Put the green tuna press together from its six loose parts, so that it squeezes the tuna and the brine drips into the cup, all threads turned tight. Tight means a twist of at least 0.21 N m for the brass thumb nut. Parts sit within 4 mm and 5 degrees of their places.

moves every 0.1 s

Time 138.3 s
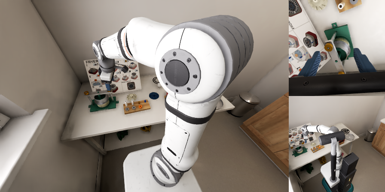C546 R451588361480595523496522403073e521512280 E486546

R503497496501500501538
hold
hold
hold
hold
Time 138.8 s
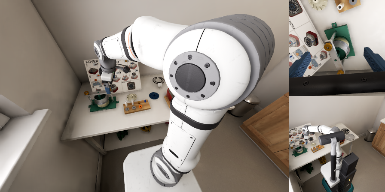C546 R452587360480595524496523403110e523512278 E486546

hold
hold
hold
hold
hold
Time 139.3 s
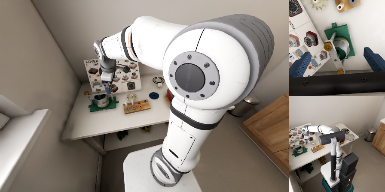C546 R452587360480595524496523403110e523512278 E486546

hold
hold
hold
hold
hold
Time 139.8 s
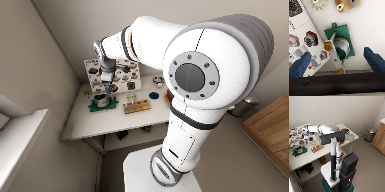C546 R452587360480595524496523403110e523512278 E486546

done
